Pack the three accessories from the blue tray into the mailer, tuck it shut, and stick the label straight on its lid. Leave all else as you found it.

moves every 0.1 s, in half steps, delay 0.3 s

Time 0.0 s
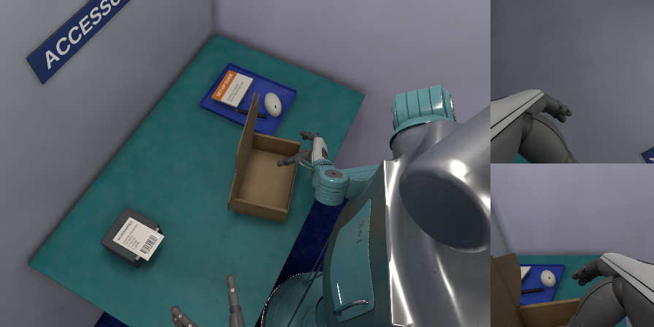C560 R542729397442568544560500580096t515488623i521606624m504606625e624708372 L487692291451485586587488547096t515512623i521394624m504394625e594713228

hold
B498497500
B492490499
B484481497
B476471496
B469463495
B464458494
B462455494
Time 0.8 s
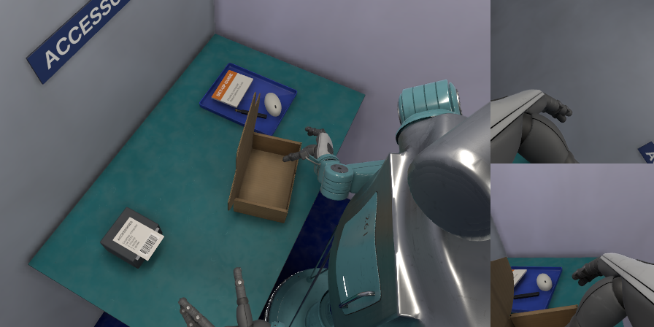C560 R548729402442568545561500579096t515488623i521606624m504606625e628708376 L493692296452485586588488547096t515512623i521394624m504394625e598713232

B461453494
B461453494
B463456494
B467461495
B473467496
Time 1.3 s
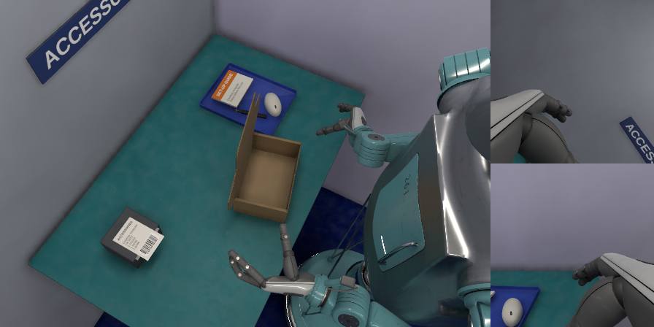C560 R572729422443568546562500578096t515488623i521606624m504606625e652708395 L514692317454485587588488545096t515512623i521394624m504394625e619713252

B479475497
B486484498
hold
hold
hold
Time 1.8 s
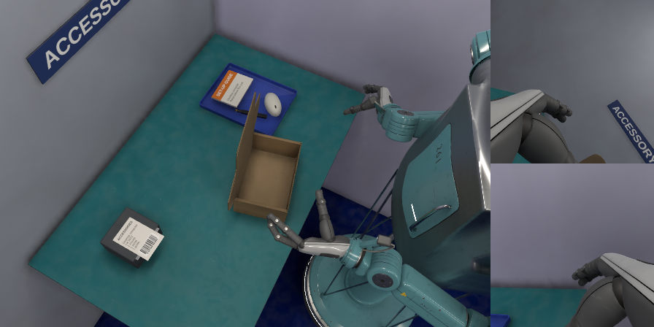C560 R595729441443568547564500577096t515488623i521606624m504606625e674708412 L536692338455485588589488543096t515512623i521394624m504394625e638713270

hold
hold
hold
hold
hold
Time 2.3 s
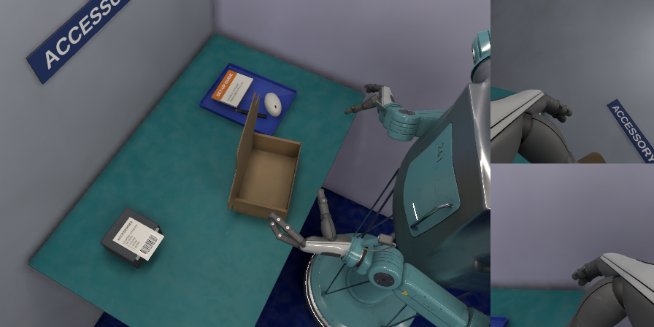C560 R595729441444568547564500577096t515488623i521606624m504606625e675708413 L536692338455485588589488543096t515512623i521394624m504394625e639713271

R497498502501500502500
R488496507505498504500
R473490513511496507500e489506504
R459482521516492512500e483508503
R444474527521488516500e478510506
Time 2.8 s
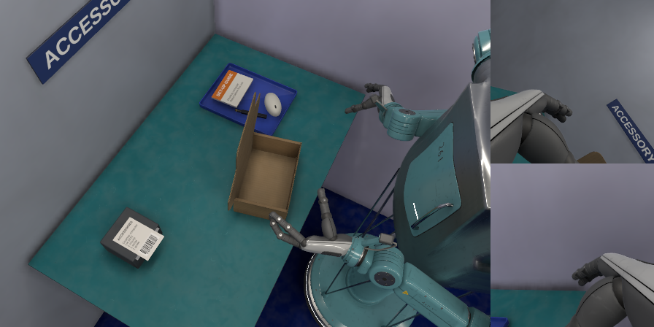C560 R595728442443567547564500577096t515488623i521606624m504606625e675708413 L536692338455485588589488543096t515512623i521394624m504394625e639713271

R431466532527486519500e469512511
R418456533533482522500e461514513
R408446532539478524500e457516513
R399436530543476524500e452516516
R393428526547472522500e444514518
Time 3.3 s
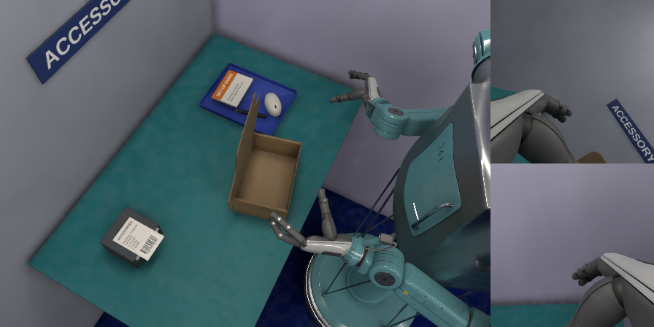C560 R580721449430549552557493582096t515488623i521606624m504606625e670710415 L536692338455485588589488543096t515512623i521394624m504394625e640713271

R387424520551468517500e440510520
R382424512554466513500e434508521
R377428503555464508500e430506523
R376436497556462501500e426502524
R377446494556462493500e424498525
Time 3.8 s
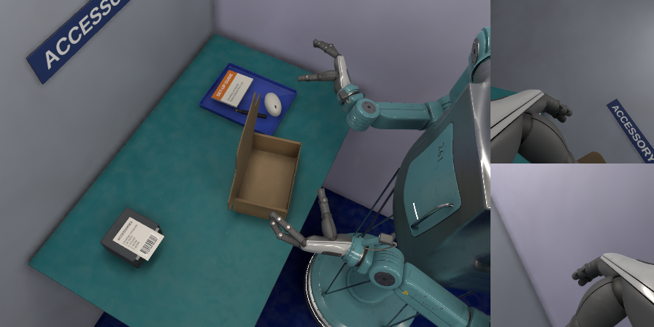C560 R551702455412513545539465585096t515488623i521606624m504606625e656714419 L536692338455485588589488543096t515512623i521394624m504394625e640713271

R377462494553464484500e421492527
R377480499550466474500e421488527
R382498507546468467500e421482527
R391516518539472459500e423476526
R402530530532476452500e424472525
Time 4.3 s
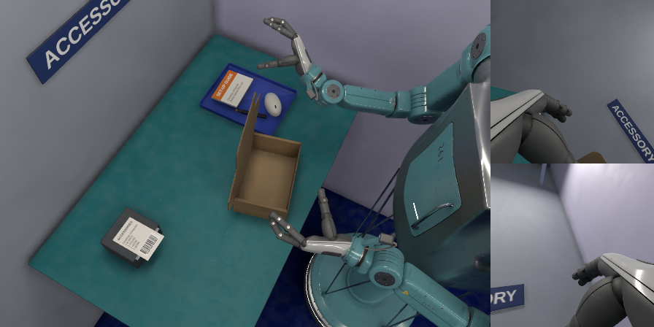C560 R518687453402503517509425566096t515488623i521606624m504606625e636715425 L536692338455485588589488543096t515512623i521394624m504394625e640713271

R415542541525480447500e426468524
R430552551518486443500e429464520
R448556557512490440500e432460518
R466560561505494440500e435458516
R483558558499496441500e440456516
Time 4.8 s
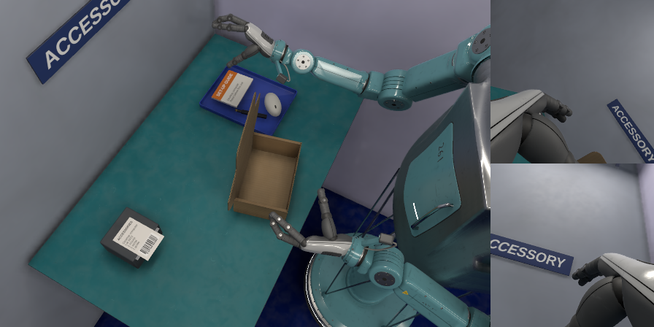C560 R491695460409540501463415538096t515488623i521606624m504606625e615708432 L536692338455485588589488543096t515512623i521394624m504394625e640713271

R496552553495498443500e446456515
R511546547492500445500e451456514
R520542539488502447500e460456514
R526534529487504452500e464456514
R531526522487504457500e469460511
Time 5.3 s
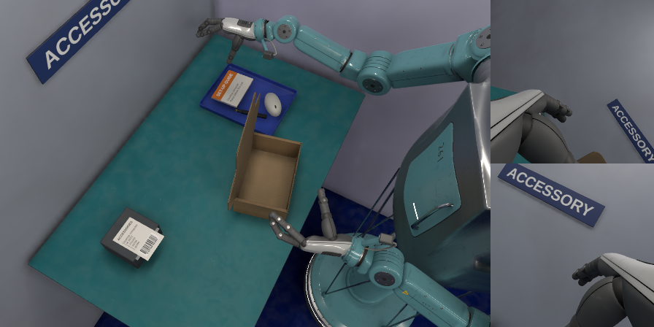C560 R486710474438578498426442534096t515488623i521606624m504606625e599696438 L536692338455485588589488543096t515512623i521394624m504394625e640713271

R531518514488502463500e474464510
R528514509488502467500e479470507
R525508507490502474500e483474507
R520506503491502480500e487480505
R516502500494502485500e492486502
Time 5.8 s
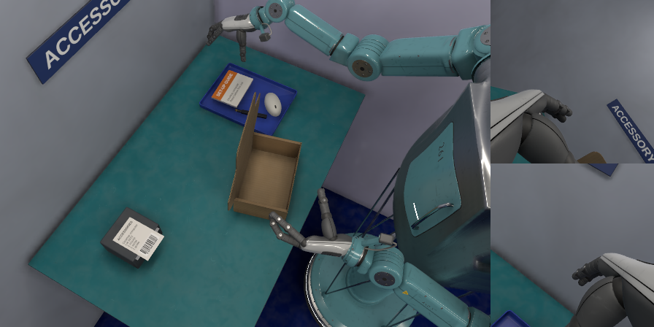C560 R495720481477596487410484540096t515488623i521606624m504606625e590686441 L536692338455485588589488543096t515512623i521394624m504394625e640713271

R511502499
R503500501498500497500
hold
hold
hold
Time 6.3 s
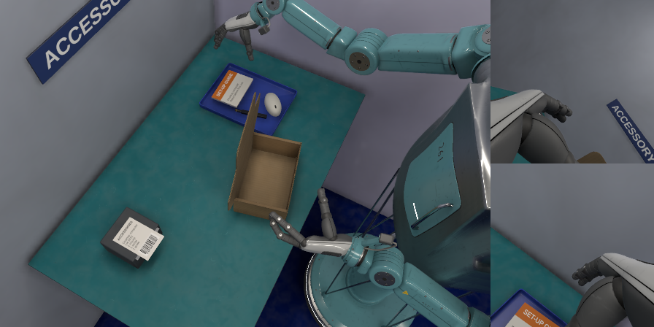C560 R500721481491598481409499542096t515488623i521606624m504606625e587681442 L536692338455485588589488543096t515512623i521394624m504394625e640713271

R500504500 L500504500
R500516500e503518501 L500514500e509514516
R500532500e502540503 L500530500e514530524
R500548500e502554503 L498544501e514540524
R498554501e503554505 L498554501e512540521
R500552500e503554505 L500552500e511538515
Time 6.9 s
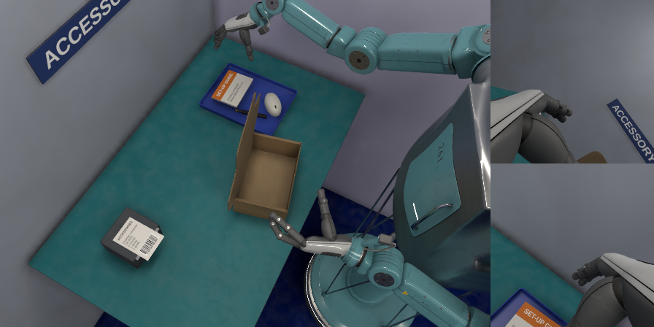C560 R500723481491598481409500542096t515488623i521606624m504606625e586682442 L536694338455485588589488543096t515512623i521394624m504394625e640714272

R500546500e502552503 L500546500e508538509
R500540500e500552504 L500540500e505538509
R500542500e500552504 L500542500e505538509
R500540500e502552503 L500542500e505538509
R500538500e501552506 L500538500e506536510
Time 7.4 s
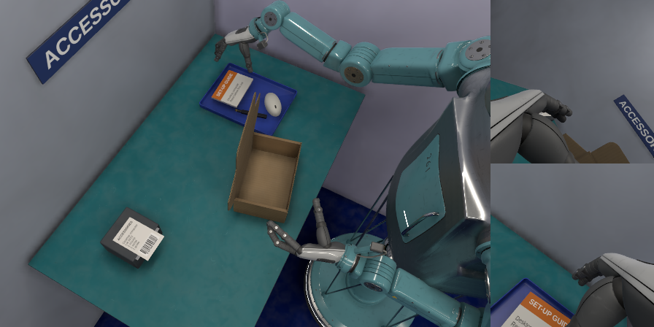C560 R500736481491598481409500542096t515488623i521606624m504606625e587696443 L536707338455485588589488543096t515512623i521394624m504394625e643724277

R500528500e502550508 L502528499e505536513
Re502536508 L502514499e505526513
Le503510510
hold
hold
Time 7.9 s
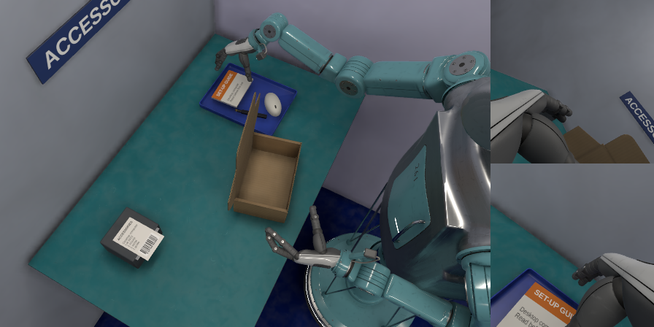C560 R500746481491598481409500542096t515488623i521606624m504606625e588710445 L536717338455485588589488543096t515512623i521394624m504394625e645734279

hold
hold
Rt500498500i500503499m500501500
Rt500492496i500510495m500506497
Rt500484491i500517489m500513492
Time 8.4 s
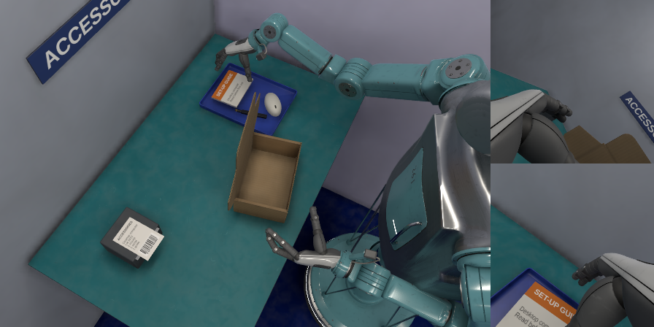C560 R500746481491598481409500542096t515488623i521606624m504606625e588711445 L536717338455485588589488543096t515512623i521394624m504394625e645735281

Rt501480486i500520485m500520486
Rt502484487m500514489
Rt501491492i500509492m500511491
Rt497497496
Rt499499498
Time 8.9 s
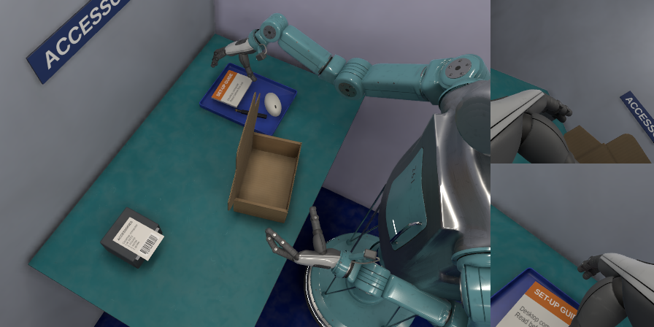C560 R500746481491598481409500542096t515473615i521621615m504619617e588711445 L536717338455485588589488543096t515512623i521394624m504394625e645735281

Rt499500500i500498502m500499501
R500508500t501506506i500492506m500492506
R500518500t500512510i500486510m500488510
R499528498502500499500t500511509i500487510m500488510
R499534498t500508506i500489508m500488508
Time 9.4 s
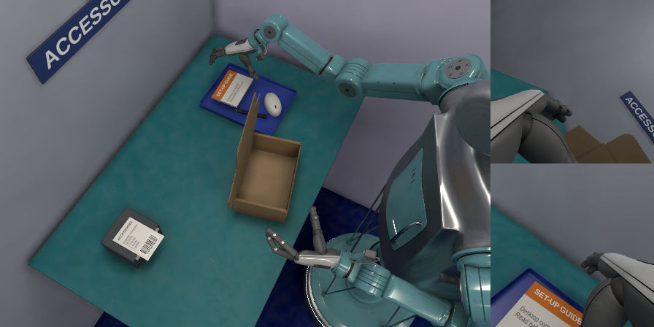C560 R500746481491598481409500542096t515464607i521629609m504629610e588711445 L536717338455485588589488543096t515512623i521394624m504394625e645735281

R499530498t500505503i500495503m500494503
R500520500t500504502i500495503m500494503
R500510500t500504502m500497502
Rt500505503i500499501m500500501
Rt500505501i500492502m500496501
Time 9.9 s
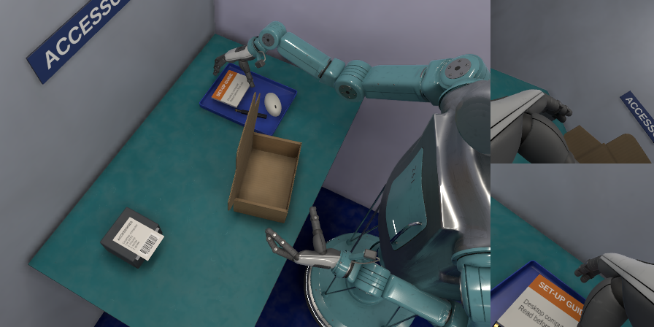C560 R500754481492598481409500542096t515478618i521612620m504613622e588713445 L536717338455485588589488543096t515512623i521394624m504394625e645735281

Rt500498499i500499500m500499500
Rt500501500
R500514500
R500532500t500502501
R500540500
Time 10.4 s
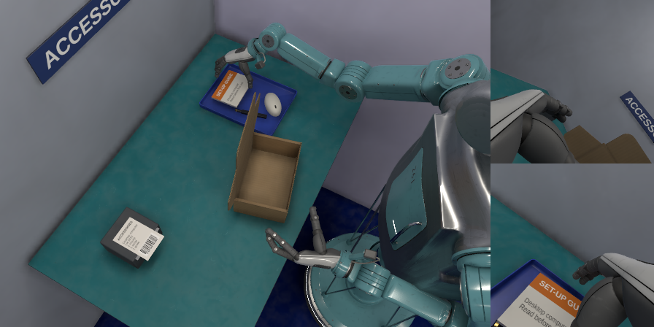C560 R500754481492598481409500542096t515484620i521606623m504609624e588713444 L536717338455485588589488543096t515512623i521394624m504394625e645735281

R500540500
R500534500
R500528500
R500518500
hold
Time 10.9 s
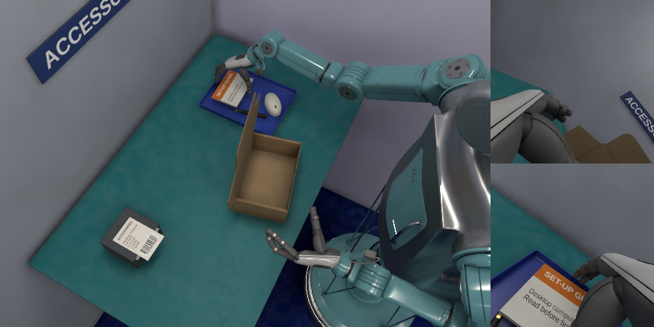C560 R500763481492598481409500542096t515484621i521609622m504610623e588713444 L536717338455485588589488543096t515512623i521394624m504394625e645735281

hold
hold
Rt500505503i500494503m500494502
Rt500510503i500490503m500489502
Rt500501500i500499500m500501500
Rt500502501i500498501m500500501
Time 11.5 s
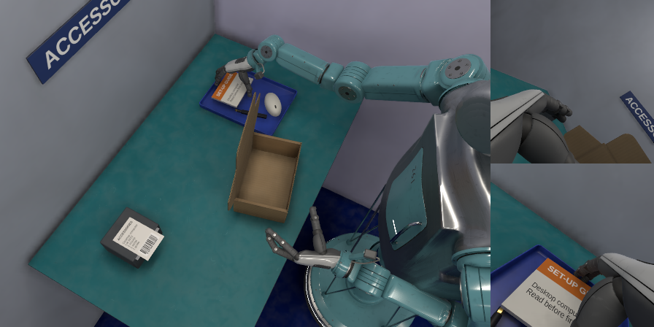C560 R500766481492598481409500542096t515485621i521609622m504609623e587713444 L536717338455485588589488543096t515512623i521394624m504394625e645735281

Rt500501501
hold
hold
Rt500503501i500497501m500498500
hold
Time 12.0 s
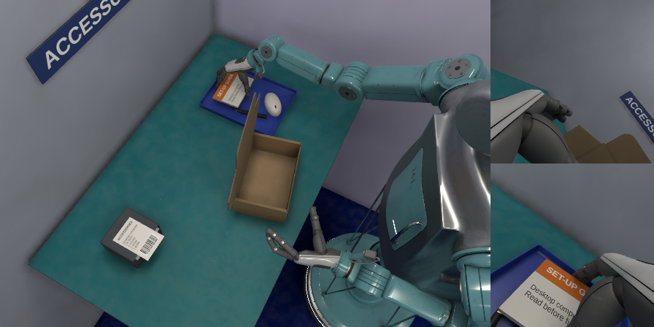C560 R500766481492598481409500542096t515490624i521604625m504604626e587713444 L536717338455485588589488543096t515512623i521394624m504394625e645735281

hold
hold
hold
R500486500
R500464500
R507438496500498500500
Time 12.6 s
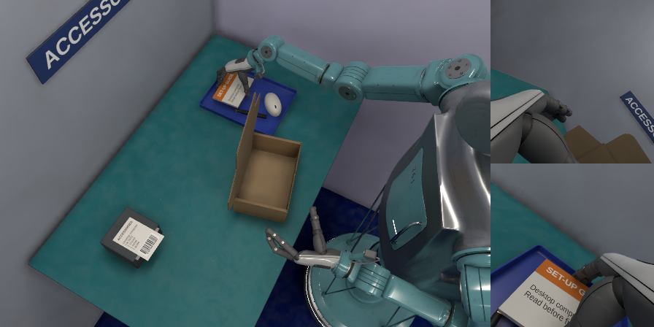C560 R500766481492598481409500542096t515490624i521603625m504602626e587713444 L536717338455485588589488543096t515512623i521394624m504394625e645735281

R516420491500496500500
R542432476500496500500m500499500
R570460458500496500500
R589482447500494500500
R592488443
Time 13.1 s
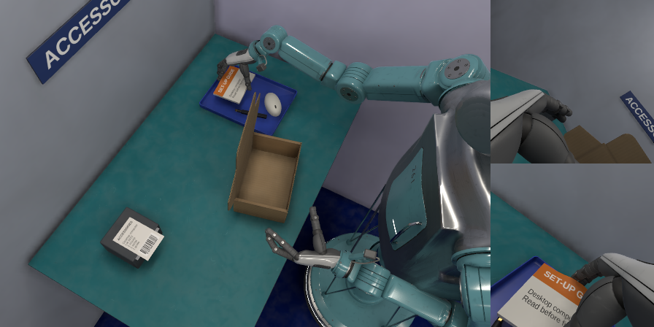C560 R501756480492598482409500541096t515491624i521602626m504602626e590715444 L536717338455485588589488543096t515512623i521394624m504394625e645735281

R592490443497496499500
R592490443497494499500
R592488443
R592488443499494498500t500502501
R586488437e565526468
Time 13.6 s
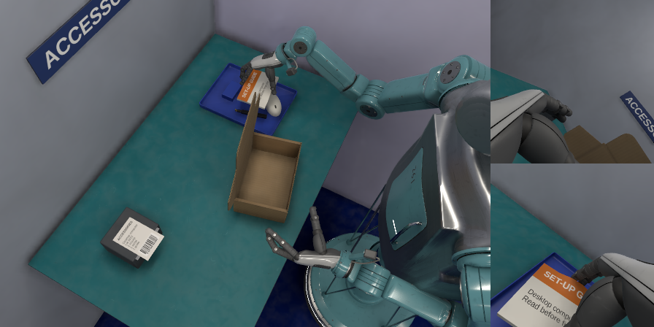C560 R521747468491598482408499538096t515491624i521602626m504602626e609730440 L536717338455485588589488543096t515512623i521394624m504394625e645735281

R577488429499494498500e556524461
R551486416499494498500
R524486404499494498500
R498488395497494499500
R482490395e482504480
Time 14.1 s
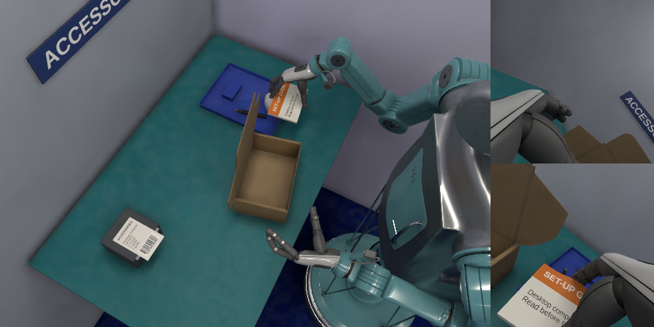C560 R546743450492598482406499533095t515492624i521602626m504602626e628738432 L536717338455485588589488543096t515512623i521394624m504394625e645735281

R469492398499496498500e471500489
R463496399499494498500e464496497
R459500399e458496491
R458502402498496501500e455494493
R457502405498494501500e450492494
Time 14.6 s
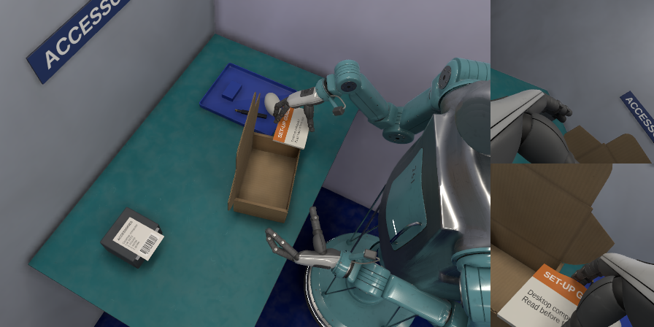C560 R546740424494598481404500529095t515492624i521602626m504602626e627740425 L536717338455485588589488543096t515512623i521394624m504394625e645735281

R459502411t499501500e447488496
R468502428498496501500e455488498
R480500452e469488506
R488500475t500502501e483490510
hold
